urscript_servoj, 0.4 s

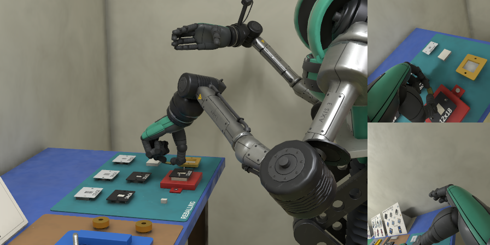R joints -2 21 45 129 -78 72 -147, 399 -293 283, 22 97 -14, 97 -19 17, 96, tips 15 -12 123, 21 106 124, 4 106 125, -13 107 122, -28 104 102. L joints 33 39 -44 127 34 -74 32, 427 45 35, -4 -10 -99, -88 48 -2, 6, tips 18 -32 106, 18 -61 108, 6 -44 64, -10 -42 58, -22 -41 52. Torso joints 227. Camera 236 1215 420, 13 -96 -24, -99 -13 -1
servoj([-0.0334, 0.3696, 0.7925, 2.2438, -1.3594, 1.2526, -2.5740]) # right
rq_move(0) # right
set_thumb([0.015, -0.012, 0.123]) # right
set_index([0.021, 0.106, 0.124]) # right
set_middle([0.004, 0.106, 0.125]) # right
set_ring([-0.013, 0.107, 0.122]) # right
set_little([-0.028, 0.104, 0.102]) # right
servoj([0.5739, 0.6769, -0.7676, 2.2080, 0.5889, -1.3001, 0.5561]) # left
rq_move(240) # left
set_thumb([0.018, -0.032, 0.106]) # left
set_index([0.018, -0.061, 0.108]) # left
set_middle([0.006, -0.044, 0.064]) # left
set_ring([-0.010, -0.042, 0.058]) # left
set_little([-0.022, -0.041, 0.052]) # left
set_torso([0.227])

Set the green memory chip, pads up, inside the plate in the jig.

servoj([0.4738, 0.6567, -0.7835, 2.3268, 0.3245, -1.4664, 0.8610]) # left
rq_move(250) # left
set_thumb([0.018, -0.033, 0.105]) # left
set_index([0.018, -0.057, 0.106]) # left
set_middle([0.006, -0.045, 0.064]) # left
set_little([-0.021, -0.041, 0.052]) # left
